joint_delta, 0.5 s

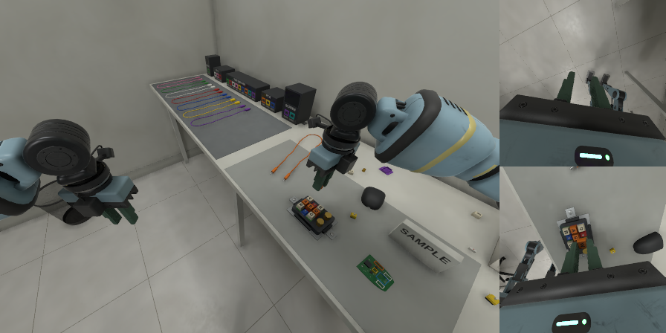R joints 113 38 -74 101 87 -102 26, 523 -185 110, 0 1 -100, 57 -82 -1, 16. L joints 105 62 -70 120 87 -99 56, 440 298 80, -1 0 -100, 0 -100 0, 30. Torso joints 354. Base. Head 0 43. Camera 215 0 458, 73 0 -68, 0 -100 0

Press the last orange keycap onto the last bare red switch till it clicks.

R472505490506475524497498 B500500500 E500500
